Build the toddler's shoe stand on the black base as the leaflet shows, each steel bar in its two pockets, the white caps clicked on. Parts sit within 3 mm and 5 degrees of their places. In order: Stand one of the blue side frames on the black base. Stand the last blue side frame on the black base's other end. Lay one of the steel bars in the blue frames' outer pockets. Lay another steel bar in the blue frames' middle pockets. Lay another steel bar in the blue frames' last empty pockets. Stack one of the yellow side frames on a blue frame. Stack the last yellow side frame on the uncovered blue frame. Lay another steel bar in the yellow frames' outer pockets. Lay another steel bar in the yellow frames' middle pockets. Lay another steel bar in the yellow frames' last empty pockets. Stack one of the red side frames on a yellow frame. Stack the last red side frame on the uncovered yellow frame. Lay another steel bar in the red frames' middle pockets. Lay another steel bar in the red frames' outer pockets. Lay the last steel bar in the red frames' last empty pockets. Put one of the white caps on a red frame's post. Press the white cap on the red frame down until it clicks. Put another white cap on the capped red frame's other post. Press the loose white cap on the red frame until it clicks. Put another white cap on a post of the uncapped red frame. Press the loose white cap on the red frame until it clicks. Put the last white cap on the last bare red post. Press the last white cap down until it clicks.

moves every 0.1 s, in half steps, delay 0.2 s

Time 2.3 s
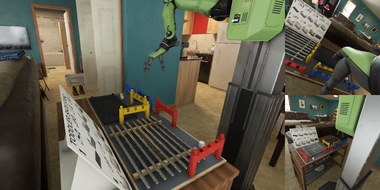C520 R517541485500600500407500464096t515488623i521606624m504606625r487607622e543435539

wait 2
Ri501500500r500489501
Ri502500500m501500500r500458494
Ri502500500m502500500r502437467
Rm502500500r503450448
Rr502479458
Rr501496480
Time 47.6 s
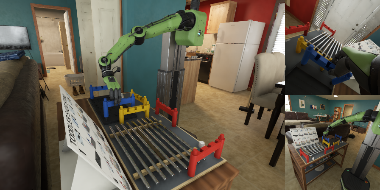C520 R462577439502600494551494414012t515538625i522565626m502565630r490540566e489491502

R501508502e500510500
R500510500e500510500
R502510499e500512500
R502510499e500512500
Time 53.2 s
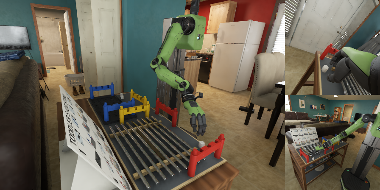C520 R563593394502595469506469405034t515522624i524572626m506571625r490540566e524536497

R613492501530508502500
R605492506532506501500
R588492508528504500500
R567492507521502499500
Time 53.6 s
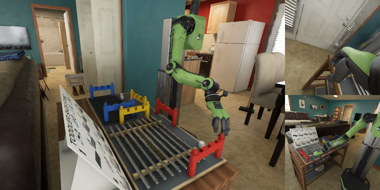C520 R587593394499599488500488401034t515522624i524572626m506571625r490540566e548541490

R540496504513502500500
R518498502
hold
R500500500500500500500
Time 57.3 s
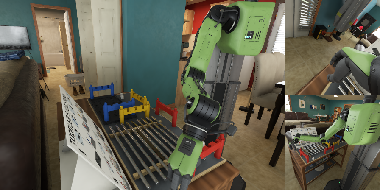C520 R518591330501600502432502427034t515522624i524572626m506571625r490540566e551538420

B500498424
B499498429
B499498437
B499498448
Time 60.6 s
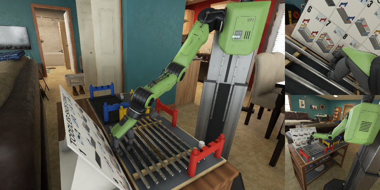C520 R480601372507600504413507451018t515530624i524563625m506563626r490540566e539537443

Rt500509500i497494500m498494500
hold
Rt500509500i498494500
Rt501513498i499494500
Rt501518496i499494499m499498499
Rt502522493i499494499m499497498
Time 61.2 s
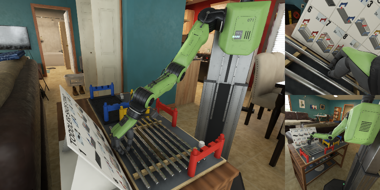C520 R480601372506600504413507451009t515534626i521558625m504558626r490540566e539537443

Rt501520493i500492498m500496497
Rt500517494m500495497
Rt499515494m501492496
Rt499514495m501490496
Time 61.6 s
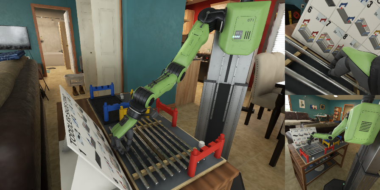C520 R481601372507600504413507451007t515537626i521559627m503559626r490540566e539537443

hold
hold
hold
R500480500499500503500
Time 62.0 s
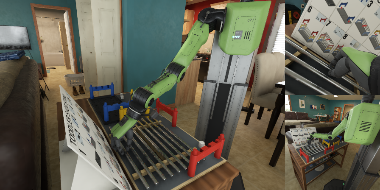C520 R480601372507600504413507451006t514536625i522557627m504558625r490540566e539537443

R498460501498500505500
R488444507493498511500
R473440514490496519500
R453444524486494526500
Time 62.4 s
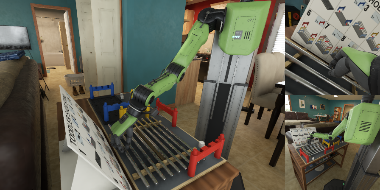C520 R480597372505600503413505451006t514536625i522557627m504558625r490540566e539537445

R440454533483492530500
R431460545482492532500
R431460555481492530500
R433462567482498526500
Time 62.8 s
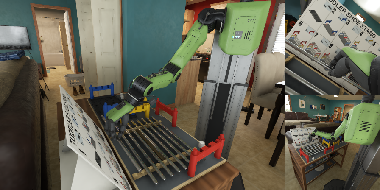C520 R469585377486599492416484448006t514536625i522557627m504558625r490540566e534539460

R436468579484502521500
R436472588488504515500
R440476592491506510500
R446476595492508507500
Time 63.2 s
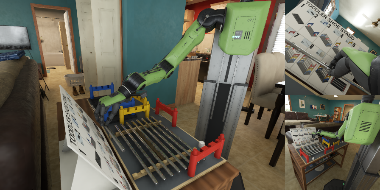C520 R457578389471594482421465449006t514536625i522557627m504558625r490540566e529537473

R448476596493506505500
R451476597495504504500
R453476598496502501500
R458478601
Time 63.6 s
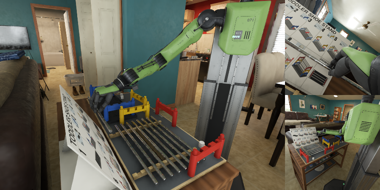C520 R444573411464590477422457455006t514536625i522557627m504558625r490540566e520524496

R460480600503500497500
R461486602506502493500
R461490602509502490500
R459494603513504489500
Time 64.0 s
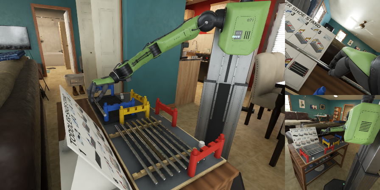C520 R436569429464590477421457455006t514536625i522557627m504558625r490540566e514510506

R459494603514506486500
R461496602513508484500
R463498601515510482500
R470502603515512477500
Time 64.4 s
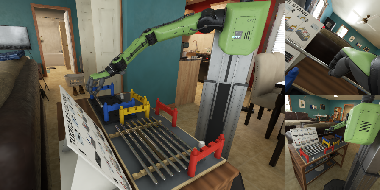C520 R427568452472595486417468455006t514536625i522557627m504558625r490540566e507486509

R478504602516514473500
R489508598511514472500
R501508589505512475500
R509510571502508482500
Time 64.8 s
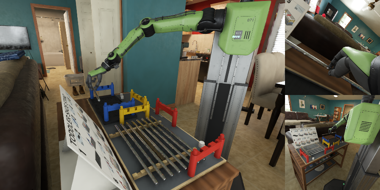C520 R423569474488599496409487459006t514536625i522557627m504558625r490540566e503477503

R511508552498504490500
R508506527498502494500
hold
hold
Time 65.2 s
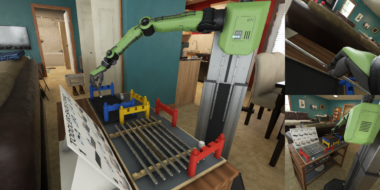C520 R425571487499600497407498464006t514536625i522557627m504558625r490540566e504478505

hold
hold
B499500501
B491500509
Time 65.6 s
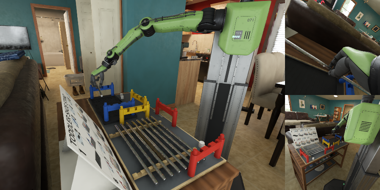C520 R425571487500600497407498464006t514536625i522557627m504558625r490540566e504478505

B476500523
R502496499 B460499538
B449498547
R504496505 B446498550
